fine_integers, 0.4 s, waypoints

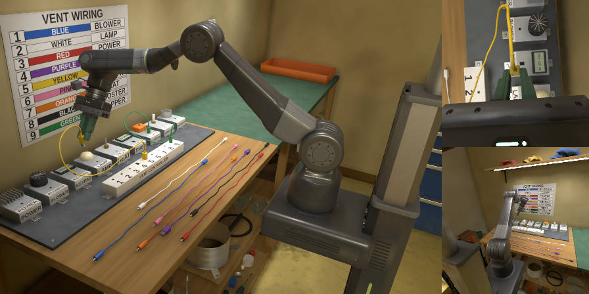R 769 162 175, 1 49 -87, 100 -1 1, 15. Base. Camera -54 988 695, 35 -83 -43, -90 -42 7
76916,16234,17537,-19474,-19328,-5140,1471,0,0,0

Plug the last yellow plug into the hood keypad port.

78646,18651,11563,-19000,-18509,-5987,0,7,-1,4
